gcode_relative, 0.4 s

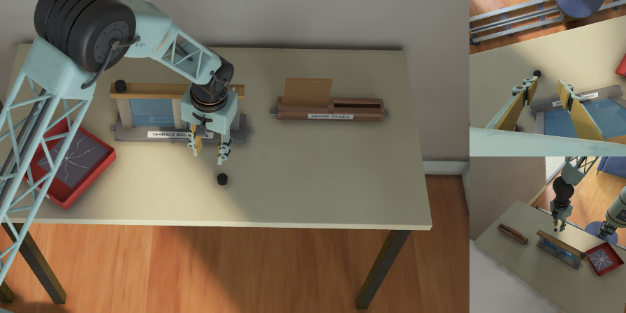R 613 -461 124, 0 2 -100, 36 93 2, 56. Camera -313 -532 1614, 52 0 -85, 2 -100 1

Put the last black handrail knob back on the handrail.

G91 G1 X-19.0 Y-30.8 Z-47.1 A-0.1 B-0.2 C13.8 S56.5
